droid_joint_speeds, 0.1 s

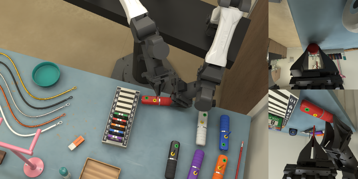R joints 53 57 45 28 96 3, 465 213 107, 54 56 -63, -72 69 -2, 4. L joints -10 21 118 27 44 -71, 431 272 20, 29 -68 -68, 92 39 0, 34. Camera 963 320 1168, -40 -16 -90, -43 90 3

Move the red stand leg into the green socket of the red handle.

[0.00, 0.04, 0.00, 0.04, 0.00, 0.01, 1.00, 0.00, 0.00, 0.00, 0.00, 0.00, 0.00, 0.68]
